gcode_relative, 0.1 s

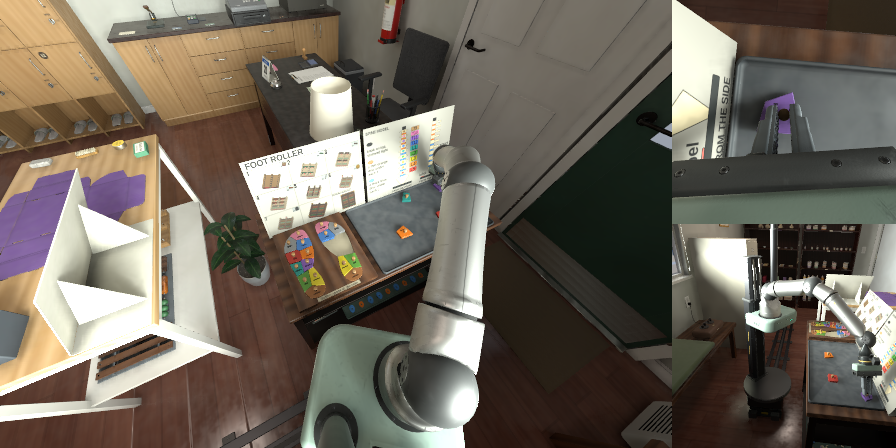R 799 -181 35, 34 -34 -88, -71 -71 0, 11. Base. Head 10 54. Camera 5 162 734, 58 10 -81, 17 -99 0

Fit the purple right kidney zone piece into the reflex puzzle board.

G91 G1 X0.0 Y0.0 Z3.6 A0.0 B0.0 C0.0 S0.4
